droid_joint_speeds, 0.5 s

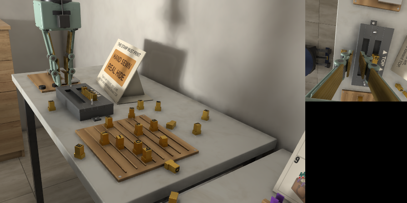R joints -28 44 103 0 32 -62, 716 370 95, 1 0 -100, 100 1 1, 20. Torso joints 148. Camera 450 -512 369, 55 75 -36, 82 -57 6

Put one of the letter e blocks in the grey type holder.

[-0.05, -0.02, 0.19, 0.00, -0.17, 0.05, 0.84, 0.000]
